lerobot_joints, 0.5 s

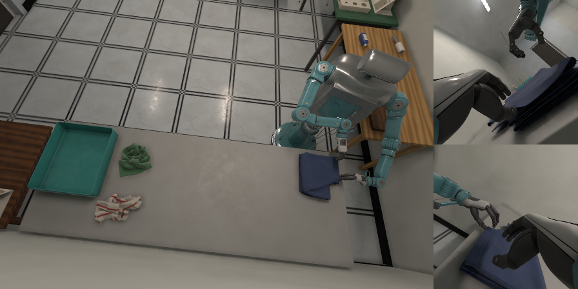R joints 73 4 -96 113 14 -85 97, 392 129 938, 17 25 -95, 93 28 23, 46, tips 15 16 124, 21 77 125, 4 77 125. L joints 28 37 -24 60 138 -71 -107, 500 229 865, 28 -74 -61, -22 57 -79, 30, tips 15 -24 124, 21 -68 125, 4 -69 125. Torso joints 324. Base. Camera 1213 -471 2195, -37 -12 -92, -44 89 6
{"right_j1.pos": 72.8, "right_j2.pos": 4.2, "right_j3.pos": -96.2, "right_j4.pos": 113.0, "right_j5.pos": 14.0, "right_j6.pos": -85.0, "right_j7.pos": 96.7, "right_grip.pos": 48, "right_thumb_x.pos": 14.8, "right_thumb_y.pos": 16.5, "right_thumb_z.pos": 124.2, "right_index_x.pos": 21.5, "right_index_y.pos": 77.5, "right_index_z.pos": 125.2, "right_middle_x.pos": 4.0, "right_middle_y.pos": 77.3, "right_middle_z.pos": 125.3, "left_j1.pos": 27.7, "left_j2.pos": 36.6, "left_j3.pos": -23.6, "left_j4.pos": 59.5, "left_j5.pos": 138.3, "left_j6.pos": -71.2, "left_j7.pos": -107.1, "left_grip.pos": 31, "left_thumb_x.pos": 15.3, "left_thumb_y.pos": -24.1, "left_thumb_z.pos": 124.4, "left_index_x.pos": 21.3, "left_index_y.pos": -68.3, "left_index_z.pos": 125.4, "left_middle_x.pos": 4.0, "left_middle_y.pos": -69.4, "left_middle_z.pos": 125.2, "t1.pos": 323.8, "forward.pos": 0.0, "left.pos": 0.0, "turn_left.pos": 0.0}

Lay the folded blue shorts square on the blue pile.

{"right_j1.pos": 72.8, "right_j2.pos": 4.2, "right_j3.pos": -96.2, "right_j4.pos": 113.0, "right_j5.pos": 14.0, "right_j6.pos": -85.0, "right_j7.pos": 96.7, "right_grip.pos": 48, "right_thumb_x.pos": 14.9, "right_thumb_y.pos": 16.2, "right_thumb_z.pos": 124.2, "right_index_x.pos": 21.4, "right_index_y.pos": 77.6, "right_index_z.pos": 125.2, "right_middle_x.pos": 4.1, "right_middle_y.pos": 77.4, "right_middle_z.pos": 125.2, "left_j1.pos": 28.2, "left_j2.pos": 35.6, "left_j3.pos": -24.3, "left_j4.pos": 60.4, "left_j5.pos": 136.7, "left_j6.pos": -69.2, "left_j7.pos": -106.5, "left_grip.pos": 24, "left_thumb_x.pos": 15.3, "left_thumb_y.pos": -27.9, "left_thumb_z.pos": 123.9, "left_index_x.pos": 21.2, "left_index_y.pos": -65.2, "left_index_z.pos": 125.2, "left_middle_x.pos": 4.1, "left_middle_y.pos": -66.1, "left_middle_z.pos": 125.1, "t1.pos": 323.8, "forward.pos": 0.0, "left.pos": 0.0, "turn_left.pos": 0.0}
